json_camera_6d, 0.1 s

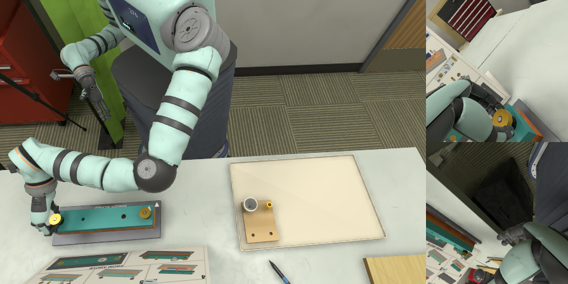R -374 -106 808, 33 68 -66, 38 55 75, 81, tips 13 -10 103, 18 89 104, 3 90 105. L -423 206 684, -3 49 87, -1 -87 49, 23, tips 13 -21 104, 17 -57 105, 3 -58 104. Base. Camera 792, 3 -50 -87
{"right": {"position": [-0.374, -0.106, 0.808], "rotation": [-0.866, 0.495, 0.075, 0.377, 0.546, 0.748], "gripper": 0.081, "thumb": [0.013, -0.010, 0.103], "index": [0.018, 0.089, 0.104], "middle": [0.003, 0.090, 0.105]}, "left": {"position": [-0.423, 0.206, 0.684], "rotation": [-0.999, -0.010, -0.032, -0.008, -0.869, 0.495], "gripper": 0.023, "thumb": [0.013, -0.021, 0.104], "index": [0.017, -0.057, 0.105], "middle": [0.003, -0.058, 0.104]}, "base": [0.000, 0.000, 0.000]}

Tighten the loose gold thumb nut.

{"right": {"position": [-0.374, -0.106, 0.807], "rotation": [-0.867, 0.494, 0.073, 0.374, 0.547, 0.749], "gripper": 0.081, "thumb": [0.013, -0.010, 0.103], "index": [0.018, 0.089, 0.104], "middle": [0.003, 0.090, 0.105]}, "left": {"position": [-0.421, 0.206, 0.683], "rotation": [-0.898, -0.396, 0.193, 0.439, -0.775, 0.455], "gripper": 0.008, "thumb": [0.013, -0.031, 0.102], "index": [0.017, -0.051, 0.103], "middle": [0.003, -0.057, 0.104]}, "base": [0.000, 0.000, 0.000]}
